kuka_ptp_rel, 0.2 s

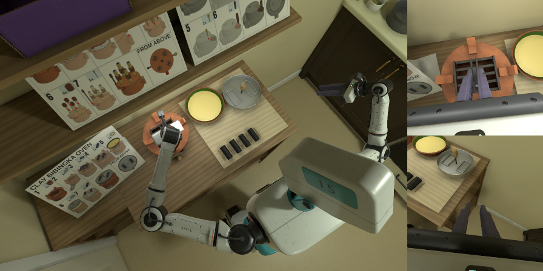R joints -14 54 55 112 -94 97 -26, 393 -493 194, 60 29 -74, 42 -91 -1, 26. L joints 83 50 -73 96 -114 82 46, 610 276 174, 48 1 -88, 3 -100 0, 12. Torso joints 384. Base. Camera 180 311 1229, 28 -16 -95, -51 -86 0

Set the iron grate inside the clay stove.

L: PTP_REL {A1 -0.19, A2 0.01, A3 -0.05, A4 -0.02, A5 -0.13, A6 -0.19, A7 0.01}
L: GRIP(0.0)
